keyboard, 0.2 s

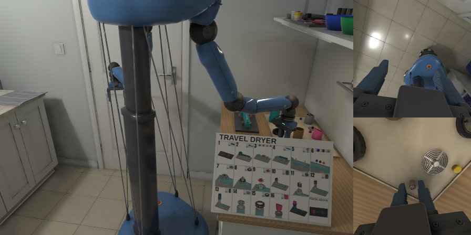R 579 689 1193, 0 100 0, 54 0 -84, 25. L -415 619 1651, 0 100 0, 100 0 9, 94. Base. Camera 1547, 0 42 91, 100 0 0

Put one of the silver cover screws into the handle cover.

R> f1 x25
